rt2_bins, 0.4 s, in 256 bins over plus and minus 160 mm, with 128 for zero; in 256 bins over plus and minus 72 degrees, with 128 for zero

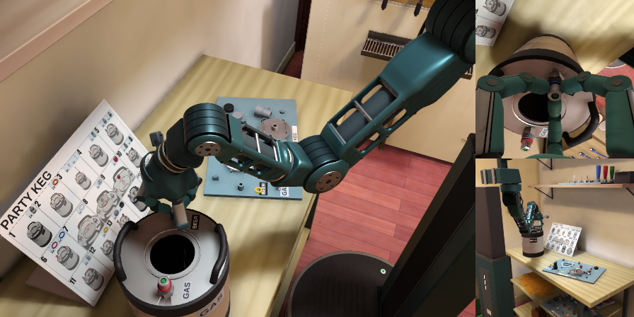R 528 237 1051, 0 0 -100, -100 -5 0, 18, tips 0 -17 136, 15 9 137, -15 9 136. Base. Camera 321 665 1705, 13 -67 -73, -98 -20 0

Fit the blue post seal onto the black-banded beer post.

0 128 128 117 128 128 128 249 128 125 130 131 130 130 124 130 130 128 128 128
